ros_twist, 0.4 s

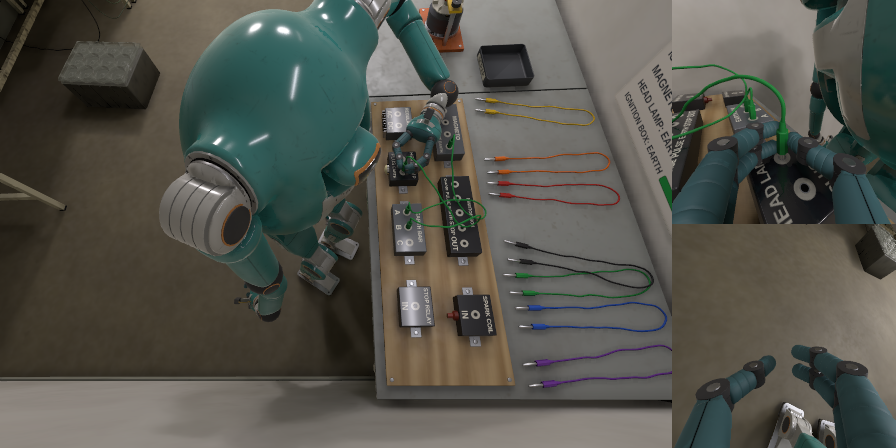R -129 -315 360, -67 8 -74, -38 82 43, 17, tips 0 -18 145, 12 16 146, -12 16 146. L 217 150 854, -1 -99 -13, -100 1 -4, 5, tips 0 10 143, 12 -11 147, -12 -12 146. Base. Camera 314 -301 1580, -22 29 -93, 87 50 -5

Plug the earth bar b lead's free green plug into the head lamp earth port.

right_twist: {linear: {x: 0.000, y: 0.000, z: 0.000}, angular: {x: 0.00, y: 0.00, z: 0.00}}
right_gripper: {position: 0.017}
right_thumb: {thumb_x: 0.000, thumb_y: 0.000, thumb_z: 0.000}
right_index: {index_x: 0.000, index_y: 0.000, index_z: 0.000}
right_middle: {middle_x: 0.000, middle_y: 0.000, middle_z: 0.000}
left_twist: {linear: {x: 0.000, y: -0.002, z: 0.026}, angular: {x: 0.00, y: 0.00, z: 0.00}}
left_gripper: {position: 0.000}
left_thumb: {thumb_x: 0.000, thumb_y: 0.078, thumb_z: 0.051}
left_index: {index_x: 0.000, index_y: -0.076, index_z: 0.040}
left_middle: {middle_x: 0.000, middle_y: -0.073, middle_z: 0.038}
cmd_vel: {linear: {x: 0.000, y: 0.000}, angular: {z: 0.000}}
